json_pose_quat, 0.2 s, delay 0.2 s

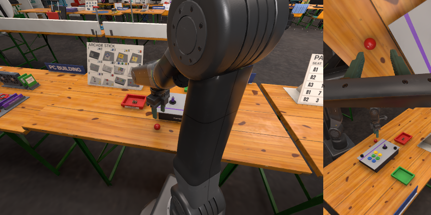R 332 265 102, 1 0 -100, 98 -21 1, 50. Base. Camera -95 38 568, 67 33 -67, 45 -90 0
{"arm": {"position": [0.332, 0.265, 0.102], "rotation": [0.003, 0.777, 0.630, 0.001], "gripper": 0.050}, "base": [0.000, 0.000, 0.000]}

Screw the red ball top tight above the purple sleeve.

{"arm": {"position": [0.311, 0.266, 0.058], "rotation": [0.000, 0.731, 0.683, 0.001]}}
